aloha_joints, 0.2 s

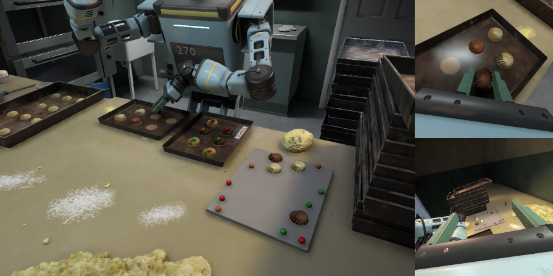R joints 93 35 -27 109 -80 59 -7, 470 -77 513, 28 96 -7, 96 -27 6, 110. L joints 87 26 -98 129 24 -63 -119, 372 -53 49, 43 -58 -69, -80 -60 -1, 36. Torso joints 462. Base. Camera 1246 623 546, -77 -38 -51, -44 90 -1
[1.527, 0.455, -1.703, 2.251, 0.427, -1.095, -2.079, 0.33, 1.625, 0.605, -0.473, 1.910, -1.398, 1.025, -0.120, 1.00, 0.462, 0.000, 0.000, 0.000]

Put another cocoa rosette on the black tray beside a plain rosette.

[1.486, 0.432, -1.729, 2.213, 0.372, -1.067, -2.080, 0.32, 1.625, 0.605, -0.473, 1.910, -1.398, 1.025, -0.121, 1.00, 0.462, 0.000, 0.000, 0.000]
